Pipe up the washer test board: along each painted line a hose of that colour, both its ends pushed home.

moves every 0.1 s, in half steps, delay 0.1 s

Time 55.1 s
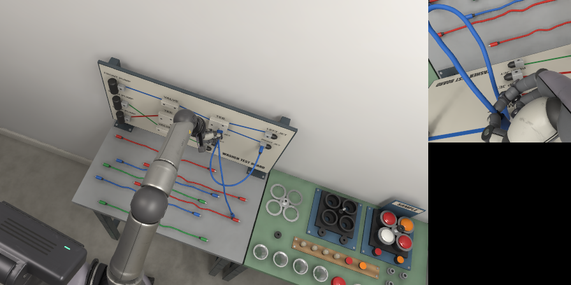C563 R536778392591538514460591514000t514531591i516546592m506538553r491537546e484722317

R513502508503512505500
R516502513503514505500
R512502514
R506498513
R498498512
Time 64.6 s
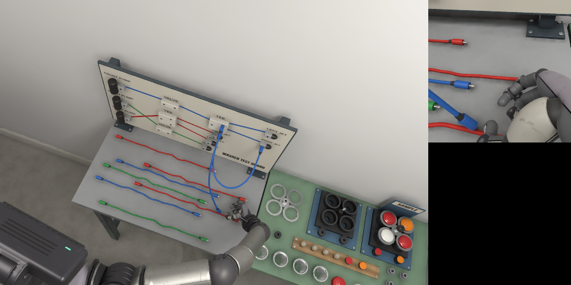C563 R551848350429569513545530584010t514523590i515555591m505536562r492534555e533763283

R464500509507468465500t501506498i501495498m500500498r500500498
R464504511509468465500t500499500i500499500m500501500r501500500
R460510510508472471500t500502499i500496499m500500499r501500499
R458516510505480479500t500499501i500501501m500500501r500500501
R460518508504488486500t500502500i500498500
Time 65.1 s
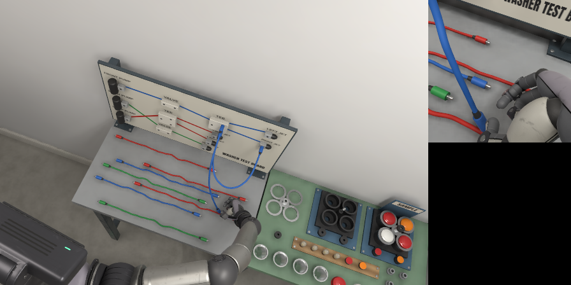C563 R545850351443582505533517593006t515525589i515552590m505536561r492534554e533760283

R467516507t500500501i500502501
R477510505r500500501
Rt500499501
hold
Rt500503500i500496500
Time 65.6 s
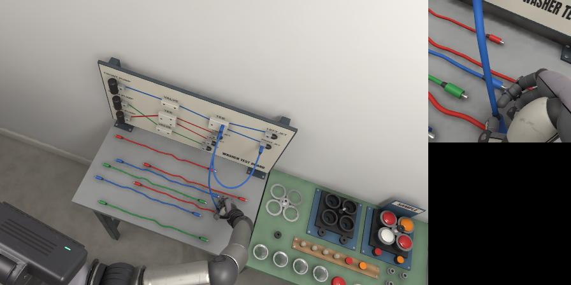C563 R541852352446584504531515594007t515525591i515554591m505536562r492534556e533761282

Rt500505500
Ri500495500
Ri500495500
Rt500502500i501495500
Ri501495500
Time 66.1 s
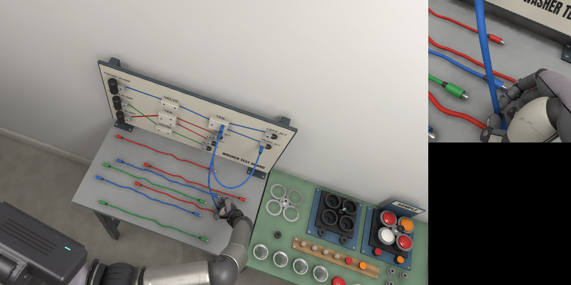C563 R541852352446584504531515594000t515530591i515548592m505536562r492534556e533761282

Rt500500499i500498499
Rt501506496i501493496m500500498r500500498
Rt501511494i502490494m500500497
Ri502489494r500500497
Rm500500497
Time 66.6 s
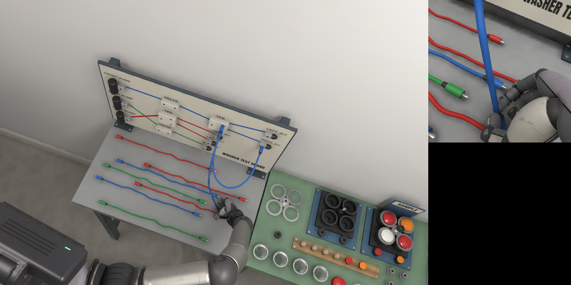C563 R541852352446584504531515594000t515531590i516546591m505536560r492534554e533761282

Rm500500497r500500498
Rr500500498
Rm500500497r500500498
hold
Rm500500498r500500498
hold
R498498500498498500500t501512494i501489493m500501498r500501498
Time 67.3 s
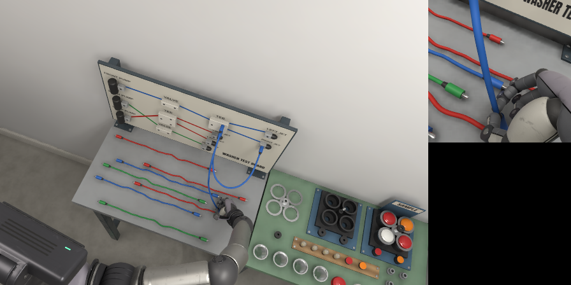C563 R541852352446584504531515594000t515531590i517546591m505536555r492534550e533761282

R498496500498494500500t501514493i501487492r500501498
R500490498496486499500t501514492
R503480494492472501500m500501499r500501499
R510468489486458500500
R517454480480442497500i502486491r500501499
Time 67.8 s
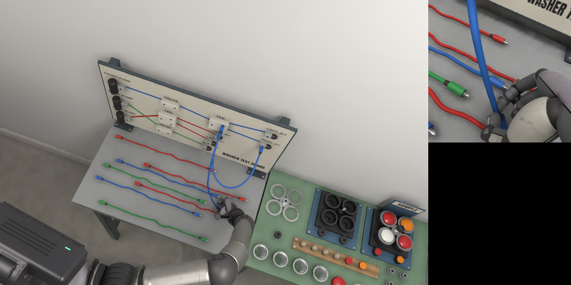C563 R541851352446584498523518596000t515531590i516546592m505538553r492535548e532760286

R522440471475432494500
R530428462471426492500
R533420454469426489500
R538412449468426485500
R538406445466426483500
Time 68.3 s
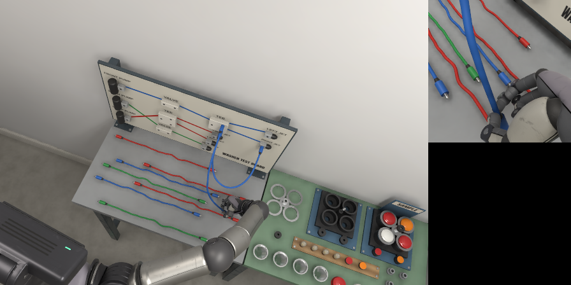C563 R547839344459583462481534592000t515531590i516546592m505538552r492536547e528755296

R543402444465428479500
R543398444465428475500
R542396448466430471500
R541392454468430469500
R536392465469432465500
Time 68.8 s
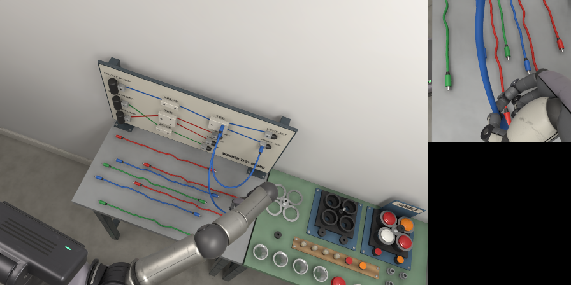C563 R557820333497574433450557565000t515531590i516546592m505538552r492536547e522745302

R531392480471432461500
R524394500476432458500
R517396521480432455500
R509398546485434453500
R504402569489434452500
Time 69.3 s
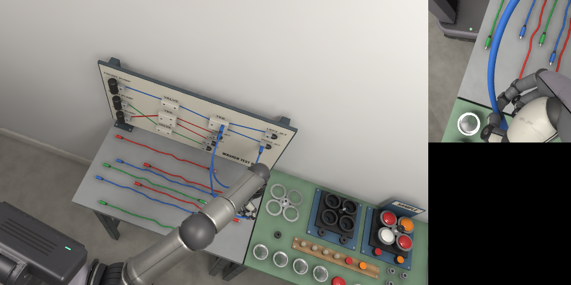C563 R564800332547557432446579529000t515531590i516546592m505538552r492536547e510731305

R498408593495434453500
R496414609499432453500
R498420621503430454500
R504426626506430456500
R509432629508430459500
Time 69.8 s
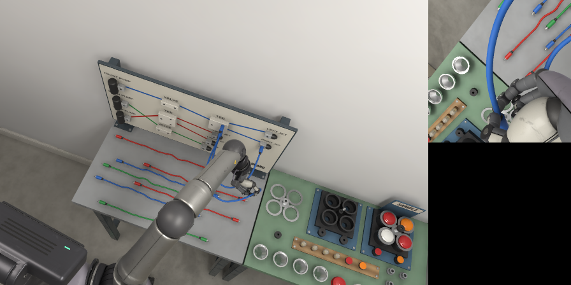C563 R566782351586534461466594507000t515531590i516546592m505538552r492536547e497724311

R516438626508432461500
R520448614507438467500
R522458598506446471500
R517468575505460479500
R512478552504472484500
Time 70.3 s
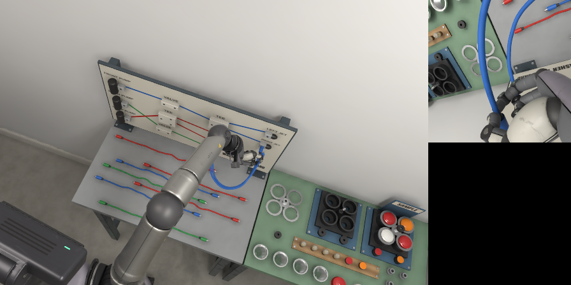C563 R571771375599513501487599502000t515531590i516546592m505538552r492536547e493725315

R508486529501484490500
R502492512
R500496502500496498500
hold
hold
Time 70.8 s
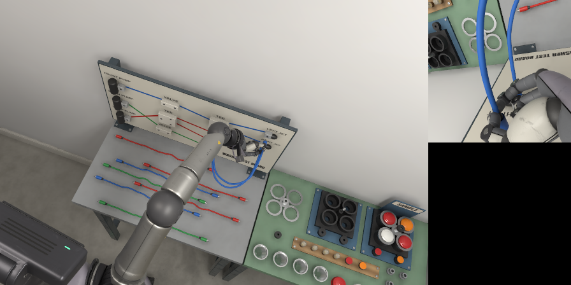C563 R572769381599508511492600502000t515531590i516546592m505538552r492536547e493726316

hold
hold
R499498504506506501500
R499498508510512501500
R500498512510512501500
R502498512
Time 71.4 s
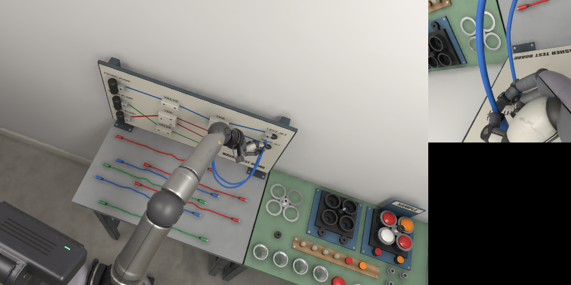C563 R572769381599508508492600505000t515531590i516546592m505538552r492536547e494727317

R502498512
R502498510
R500498512
R498500512
R498498512
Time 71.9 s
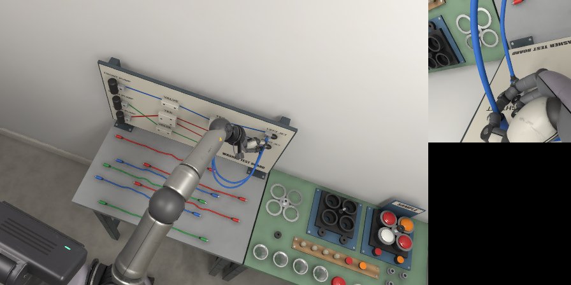C563 R573770383599508506491599507000t515531590i516546592m505538552r492536547e495730320

R498500514
R500500512
hold
hold
hold
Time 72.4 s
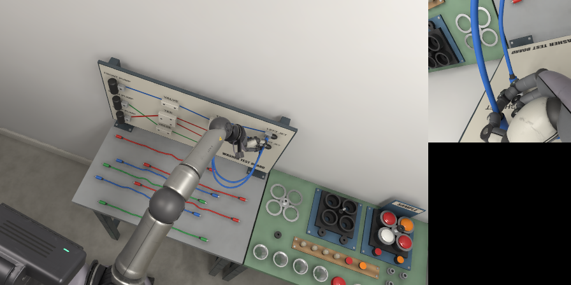C563 R573769384599508506491599508000t516531590i517546591m505538552r492536547e495731320

R500500514
R501500518
hold
hold
hold
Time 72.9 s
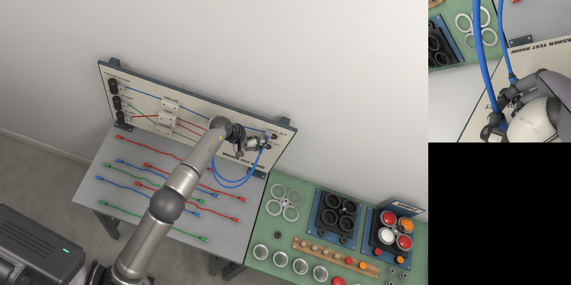C563 R573769385599508506491599508000t516531590i517545591m505538552r492536547e495732321

R500502514
hold
hold
R503502519
R507504523
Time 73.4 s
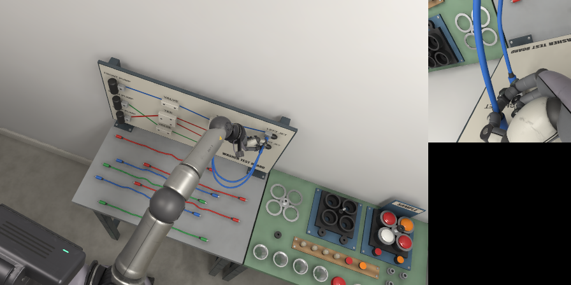C563 R573769385599508506491599508000t516531590i517545591m505538552r492536547e495732321

R509504532
R509504536
R507504537
hold
R498502516
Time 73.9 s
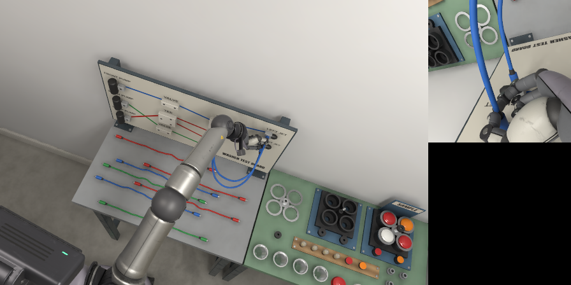C563 R575770386600508505491599507000t516530589i517545590m505538552r492536547e496736324

R495502503
R495500493
R496498487
R496498489
hold
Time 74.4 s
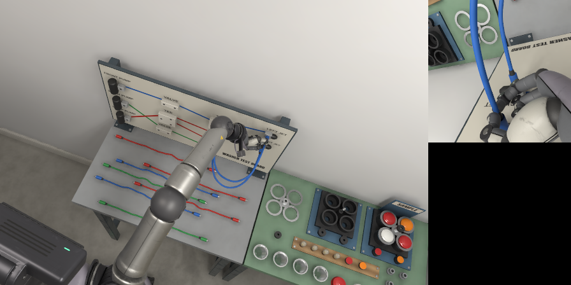C563 R574770385599508507491599508000t516530590i517545591m505538552r492536547e495731321

hold
Rt501515492
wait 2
Rt501513493i502489492m500500501r500500501
Rt500506497i500496497m500499504r500499504
Rt499498500i499505500m500498508
Rt499495500i499508500m500499506r500497506
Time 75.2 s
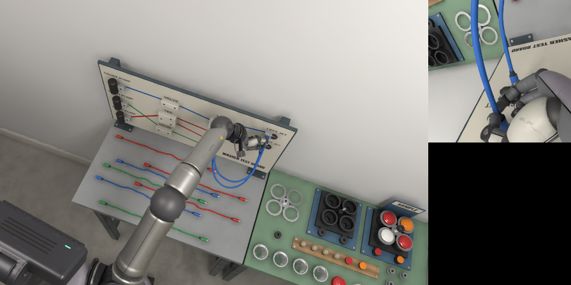C563 R574770385599508506492599508000t515530590i516546591m505537555r492535549e495731320

Rt500494500i499508500m500500503r500499506
Rm500500502
Ri500502500m500500502
Rt500500501m500500503
hold
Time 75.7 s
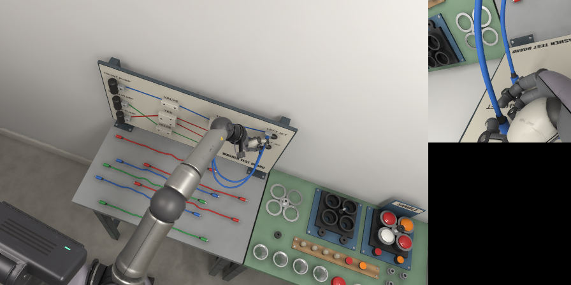C563 R574770384599508506491599507008t514524590i515554592m505536561r492534556e495731320

hold
R486496500t500496500i499503500
R475494502
R467494505
R467490505
R470476500503502507500
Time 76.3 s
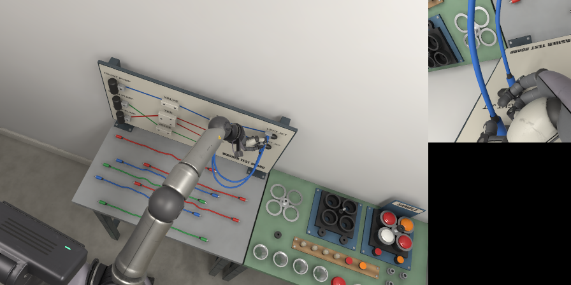C563 R571769385599508506492599507013t514521591i514557592m505537562r492534556e493729320

R477458489506506513500
R490430458512518518500
R505416422514530516500
R531426385516544504500e512460443
R553454360515554492500
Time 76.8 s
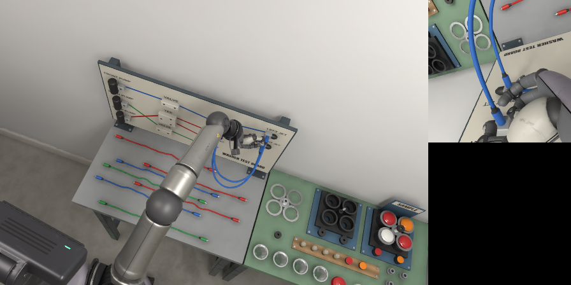C563 R569760379599516497484598514013t514521591i514557592m505537562r492534556e494724314

R571494351521560481500
R579528350528562476500
R575558363540556474500
R564578380554550476500
R549596400566536477500
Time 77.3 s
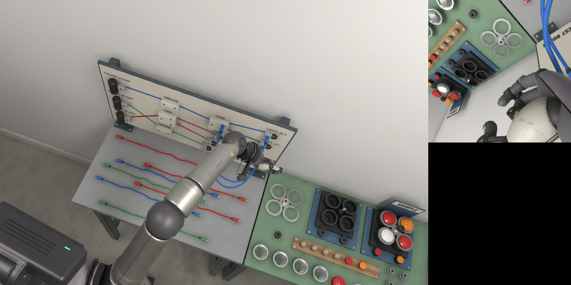C563 R583761351592508463505594534013t514521591i514557592m505537562r492534556e494719307

R531610416576524481500
R510616429574512489500
R491620438569502500500
R470622443563494513500
R448626442558488533500
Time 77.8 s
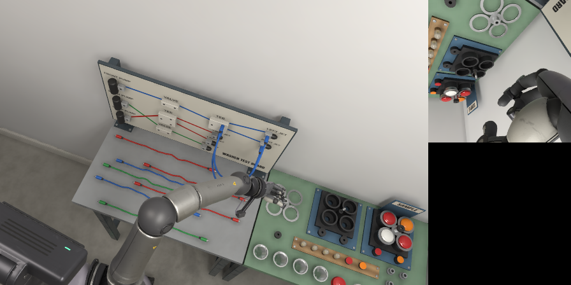C563 R588783335588519457520569570014t514521591i514557592m505537562r492534556e485721315

R430624439553488550500
R419616435545488565500e562460408
R416606439538492572500e583452379
R417594449533496578500e573474406
R421578460527502575500
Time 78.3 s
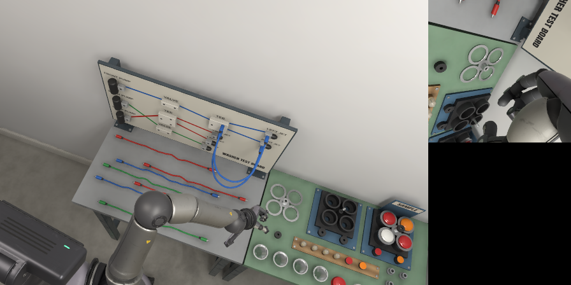C563 R575807324576559474495546589014t514521591i514557592m505537562r492534556e491718306

R434560470523510566500
R453542479519514551500
R473524488515516535500
R487512494511514520500
hold
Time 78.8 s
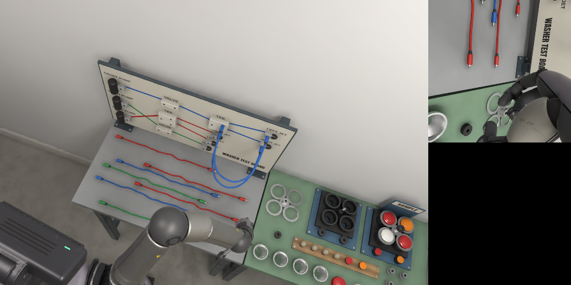C563 R564818319548586481487528595014t514521591i514557592m505537562r492534556e497720304

hold
R498498502
hold
hold
hold
hold
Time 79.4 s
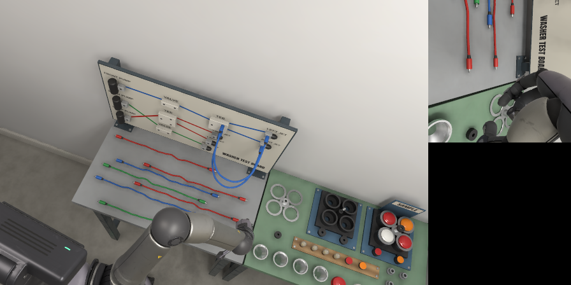C563 R564818319545587482489526596014t514521591i514557592m505537562r492534556e497720304

hold
B501506500
B504520500
B507536500
B509549500
B510556499
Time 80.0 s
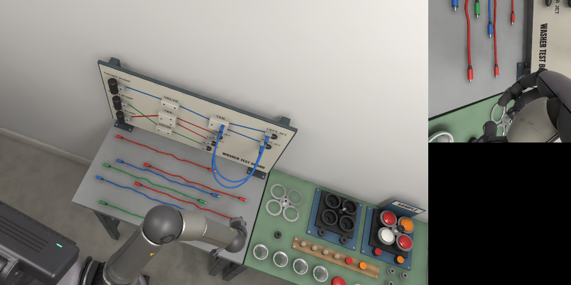C563 R552819323545588482489526596014t514521591i514557592m505537562r492534556e485719308

B511557499
B510552499
B508541500
B505526500
hold
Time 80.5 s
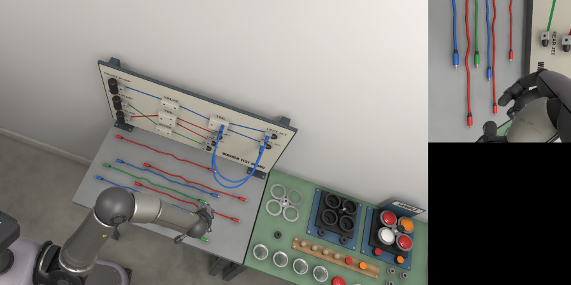C563 R528818331545587481489526596014t514521591i514557592m505537562r492534556e463720316

hold
hold
hold
hold
hold
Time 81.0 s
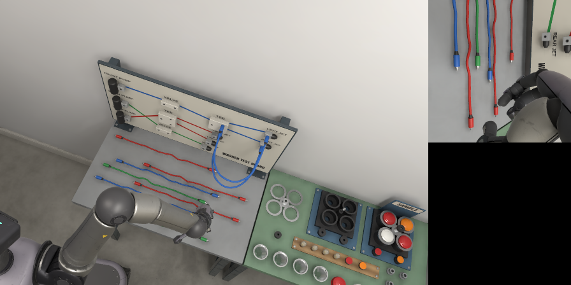C563 R529819331545588481489526596014t514521591i514557592m505537562r492534556e463720316

hold
hold
R502502500504502499500
R502506500510506498500e511502492
R505532495523512497500e534516487
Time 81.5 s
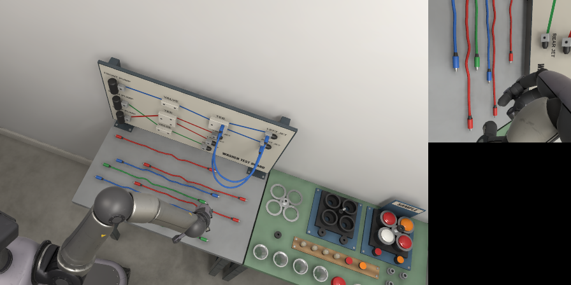C563 R529819331545588483490524596014t514521591i514557592m505537562r492534556e463720315

R509562483535520499500e560538489
R505600468543526496500e588560479
R496622457546532491500e603578473
R478612458543540484500
R466586467531548480500
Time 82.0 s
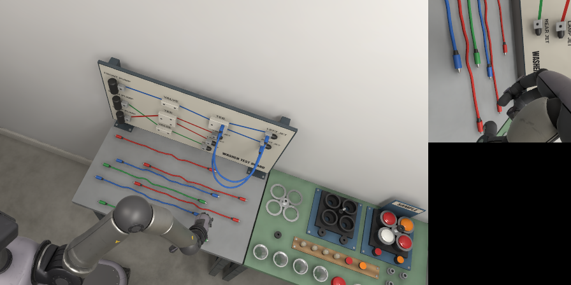C563 R529836327545589499506498600014t514521591i514557592m505537562r492534556e478730311

R468560485511548483500
R476544500493542491500
R487538508484530498500
R495532507484520502500
R497522504488510502500
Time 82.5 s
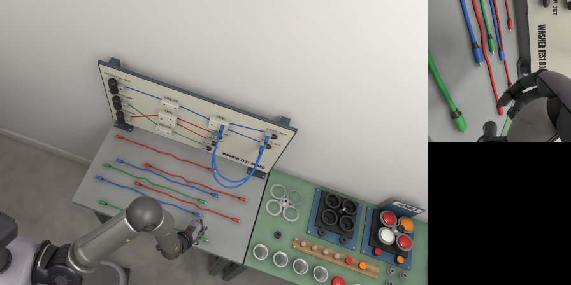C563 R525846326550586487531497595014t514521591i514557592m505537562r492534556e481737317

hold
hold
hold
hold
hold
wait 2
